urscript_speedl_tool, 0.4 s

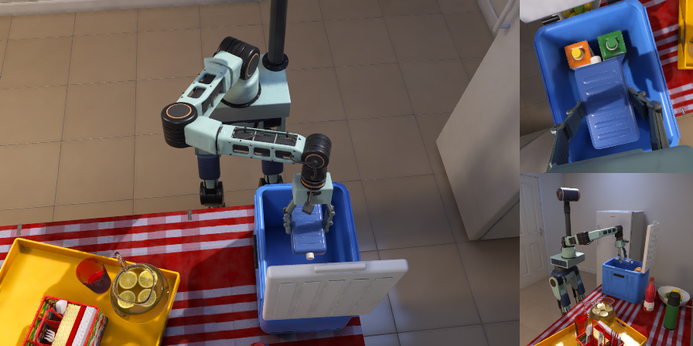R 156 1277 573, 1 97 -25, -100 -1 -6, 91. Camera 1602, 2 86 50, 100 -2 0

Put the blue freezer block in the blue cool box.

speedl(in_tool([-0.058, -0.001, 0.233, 0.00, 0.00, 0.00]), a=5)
rq_move(104)
